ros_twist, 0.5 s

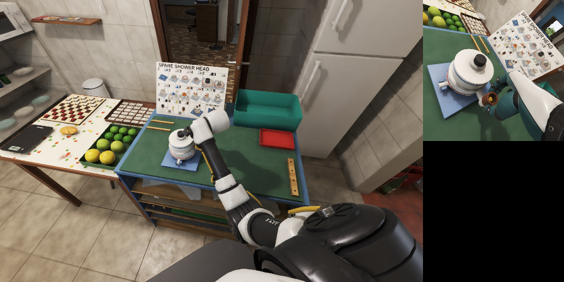R 544 -264 125, 0 1 -100, 100 -10 0, 28, tips 14 24 125, 24 67 125, 7 66 126, -10 40 66, -21 39 60. Base. Camera 62 -44 701, 59 -33 -74, -48 -87 0

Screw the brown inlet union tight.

twist: {linear: {x: -0.002, y: 0.000, z: 0.000}, angular: {x: 0.01, y: 0.03, z: -2.03}}
gripper: {position: 0.010}
thumb: {thumb_x: 0.003, thumb_y: 0.031, thumb_z: -0.006}
index: {index_x: -0.001, index_y: -0.006, index_z: -0.002}
middle: {middle_x: 0.000, middle_y: -0.015, middle_z: -0.003}
ring: {ring_x: 0.000, ring_y: 0.000, ring_z: -0.009}
little: {little_x: 0.001, little_y: 0.002, little_z: -0.009}
cmd_vel: {linear: {x: 0.000, y: 0.000}, angular: {z: 0.000}}
